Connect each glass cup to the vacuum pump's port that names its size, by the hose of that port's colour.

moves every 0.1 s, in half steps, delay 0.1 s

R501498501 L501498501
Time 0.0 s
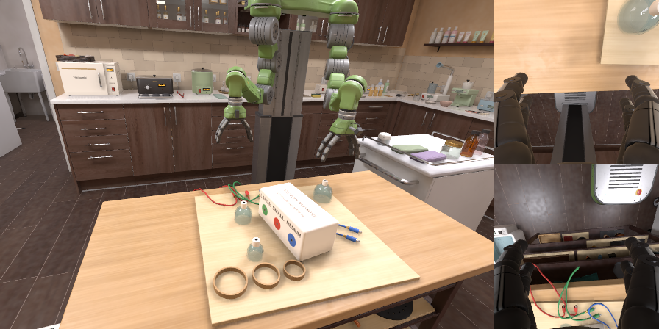C524 R491586513500600500597500524126t518426647i518574647m482574647r482426647e524547578 L594586473500600500403500476126t518574647i518426647m482426647r482574647e608544546

hold
Re499508496
hold
Re499512496 Le500500497
R501500504
L501500504
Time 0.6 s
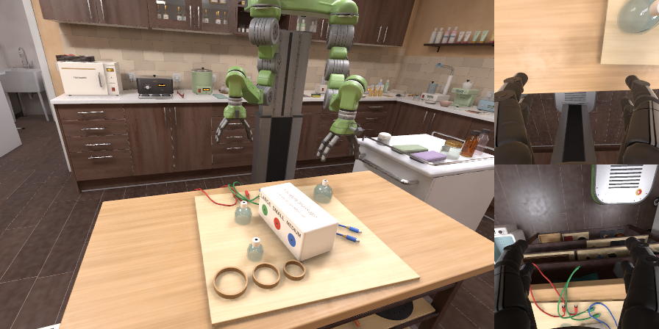C524 R491586513500600500597500524126t518426647i518574647m482574647r482426647e524549578 L594586473500600500403500476126t518574647i518426647m482426647r482574647e608544546

hold
hold
hold
B502496505
B506486518
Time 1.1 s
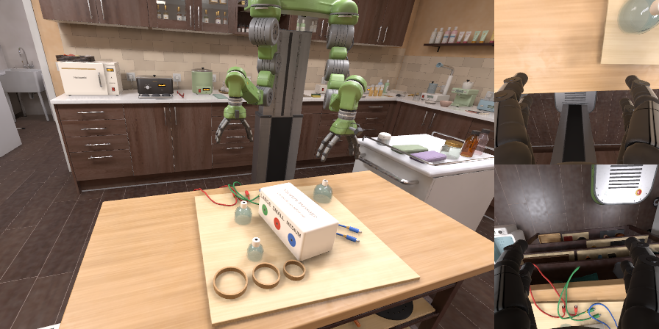C524 R491586513500600500597500524126t518426647i518574647m482574647r482426647e524549578 L594586473500600500403500476126t518574647i518426647m482426647r482574647e608545546

B512474534
B518463548
B522455558
B525451565
B526450566
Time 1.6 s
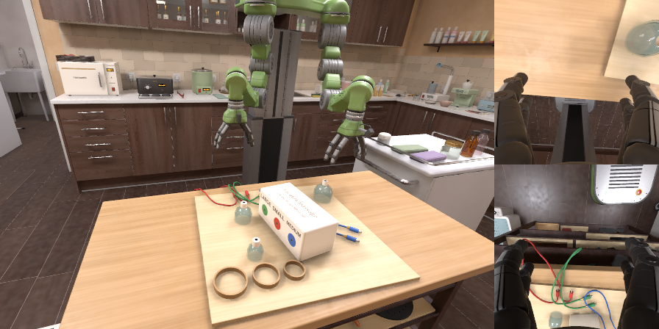C524 R492586485500600500591500542126t518426647i518574647m482574647r482426647e512549555 L601586466500600500409500458126t518574647i518426647m482426647r482574647e600544540

B524453563
B521458557
B517466546
B511476532
B505489516
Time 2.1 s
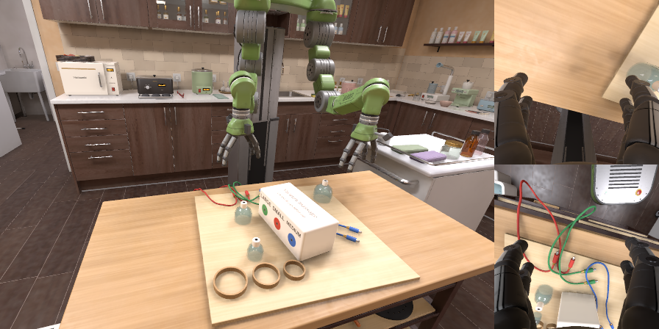C524 R499587457500600501581500558126t518426647i518574647m482574647r482426647e505549531 L610586459500600500419500442126t518574647i518426647m482426647r482574647e595545533

hold
hold
hold
hold
hold
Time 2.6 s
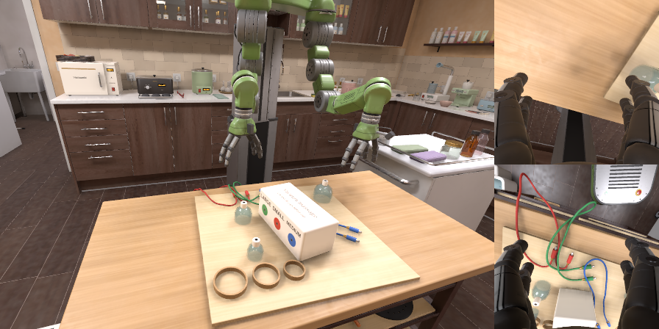C524 R500586458500600500581500559126t518426647i518574647m482574647r482426647e505549530 L610586461500600500419500441126t518574647i518426647m482426647r482574647e594545533

hold
hold
hold
hold
hold
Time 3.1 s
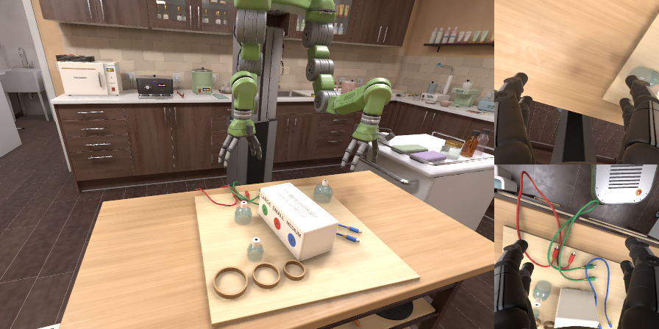C524 R499586457500600500581500559126t518426647i518574647m482574647r482426647e505549530 L610586459500600500419500441126t518574647i518426647m482426647r482574647e594544532

hold
hold
hold
hold
hold
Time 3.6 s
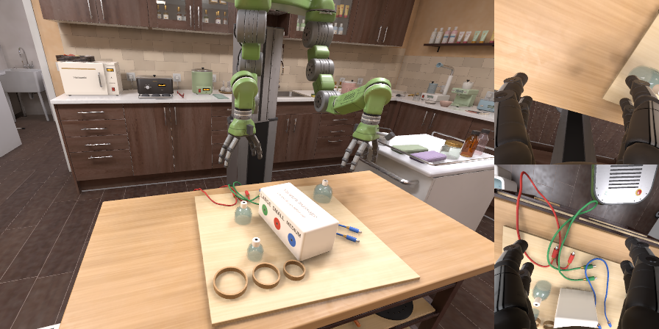C524 R499586457500600500581500559126t518426647i518574647m482574647r482426647e505549530 L610586460500600500419500441126t518574647i518426647m482426647r482574647e594544532

hold
hold
hold
hold
hold
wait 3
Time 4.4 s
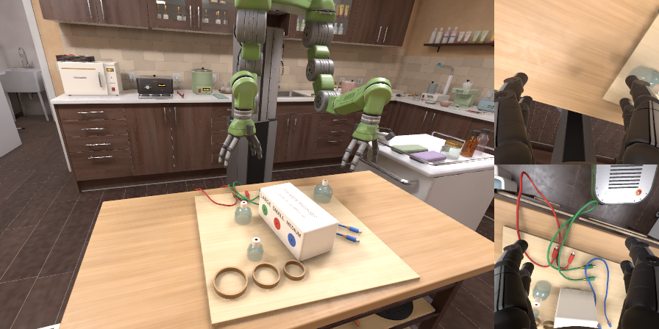C524 R499586457500600500581500559126t518426647i518574647m482574647r482426647e505549530 L610586460500600500419500441126t518574647i518426647m482426647r482574647e594544532

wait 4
R499502493t500501500i500499500m500499500r500501500 L500498500t500499500i500501500m500501500r500499500
R498504483499498499500t500507500i500494500m500494500r500506500 L499500499t500493500i500507500m500507500r500493500
R499504476499496499500t500512500i500488500m500488500r500512500e499500479 Lt500488500i500512500m500512500r500488500
R498506472497494500500t500511500i500489500m500489500r500511500e498492477 Lt500489500i500512500m500512500r500488500
R498506469497492500500t500509499i500489499m500489499r500511499e498492474 Lt500491500i500511500m500511500r500489500e500498500
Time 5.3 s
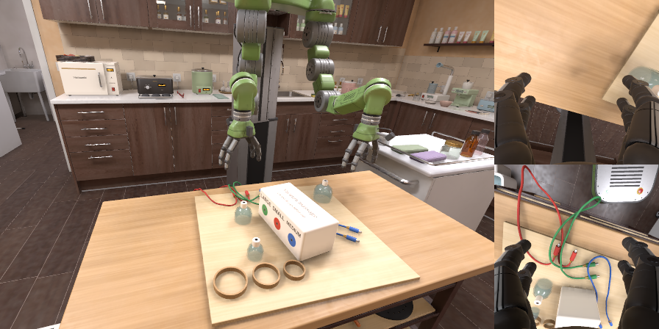C524 R499587453501600500580500561114t518435647i518565647m482565647r482435647e505549525 L610586459500600500419500441114t518565647i518435647m482435647r482565647e594544532

R499504470497492500500t500506500i500489500m500489500r500511500 Lt500494500i500511500m500511500r500489500
R499502470497492500500t500505500i500489500m500489500r500511500 Lt500495500i500511500m500511500r500489500
R499500467499492501500t500505500i500488500m500488500r500512500 Lt500495500i500511500m500511500r500489500
R499500467499492501500t500507500i500489498m500489498r500511498 Lt500493499i500511497m500511497r500489497
R498500469497490500500t500508500i500489493m500489493r500511493 Lt500492500i500511493m500511493r500489493
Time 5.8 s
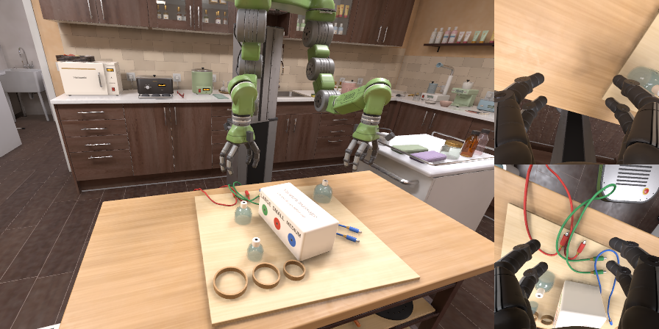C524 R499589443500600499575501566087t518445647i518548647m482548647r482452647e504549517 L610586459500600500419500441088t518555647i518451647m482451647r482549647e594544532

R499500470497490500500t500508500i500488487m500488487r500512487 L500498503t500492500i500512488m500512488r500488488
R499498470499490501500t500509498i500488486m500488486r500512486 Lt500491497i500512486m500512486r500488486
R498498469500490500500t500509494i500489490m500489490r500511490 Lt500491494i500511490m500511490r500489490
R499498467499490499500t500509490i500489495m500489495r500511495 Lt500491491i500511495m500511495r500489495
R501496469497490500500t500510488i500497499m500497499r500503499 Lt500491489i500510499m500510499r500490499
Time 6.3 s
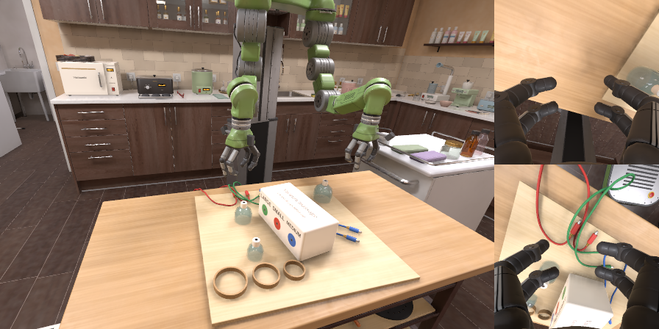C524 R498589434501600498568501573055t518459643i518530631m482530631r482470631e503548508 L610586459500600500419500441055t518541643i518470631m482470631r482530631e594544532

R499496470499490501500t500511490i500495500m500495500r500505500 Lt500489490i500510500m500510500r500490500
R498496469499488501500t500509493 Lt500491493i500505500m500505500r500495500
R498496469499488501500t500508497 Lt500492497i500504500m500504500r500496500
R501496469500490500500t500498501i500495498m500495498r500505498 Lt500493499
R501496469499490499500t500509496i500484492m500484492r500516492 Lt500493500
